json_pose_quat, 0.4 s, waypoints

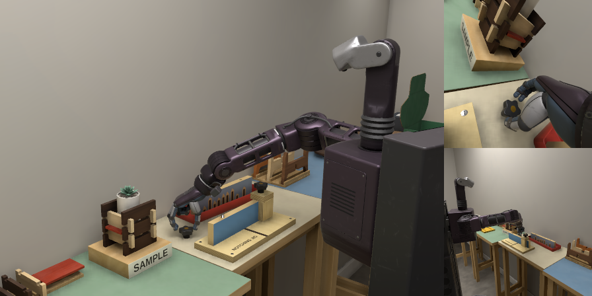R 536 177 34, 0 0 -100, 59 81 0, 41, tips 13 13 105, 20 66 105, 5 66 106, -8 34 56, -18 33 50. Base. Camera -636 802 641, 81 -51 -28, -53 -85 1
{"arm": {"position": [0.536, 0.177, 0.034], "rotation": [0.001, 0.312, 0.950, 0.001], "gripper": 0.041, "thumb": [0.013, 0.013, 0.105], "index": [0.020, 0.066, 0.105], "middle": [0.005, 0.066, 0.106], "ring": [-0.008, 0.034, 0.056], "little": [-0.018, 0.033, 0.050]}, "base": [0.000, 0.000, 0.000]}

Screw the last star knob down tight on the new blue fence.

{"arm": {"position": [0.536, 0.177, 0.025], "rotation": [0.001, 0.313, 0.950, 0.001], "gripper": 0.026, "thumb": [0.013, 0.020, 0.105], "index": [0.020, 0.058, 0.105], "middle": [0.005, 0.057, 0.106]}}
